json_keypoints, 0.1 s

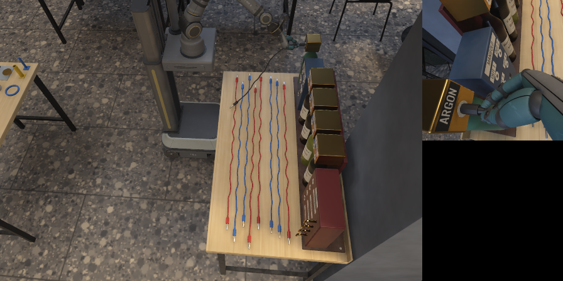R 610 -60 303, 87 28 -41, -1 -82 -57, 0, tips 11 36 104, 18 48 106, 4 36 102. Base. Camera 348 -1373 1476, -9 52 -85, 99 9 -5
{"arm": {"points": [506.1, -93.2, 352.1, 610.1, -51.3, 308.2, 610.0, -67.7, 296.8], "thumb": [11.1, 36.3, 104.4], "index": [18.5, 48.0, 105.6], "middle": [3.9, 36.2, 102.0]}, "base": [0.0, 0.0, 0.000]}

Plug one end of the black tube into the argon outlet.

{"arm": {"points": [505.4, -94.1, 352.4, 609.4, -52.3, 308.4, 609.3, -68.8, 297.1], "thumb": [17.1, 70.2, 84.4], "index": [16.1, 23.9, 93.6], "middle": [4.0, 32.0, 99.6]}, "base": [0.1, 0.0, 0.000]}
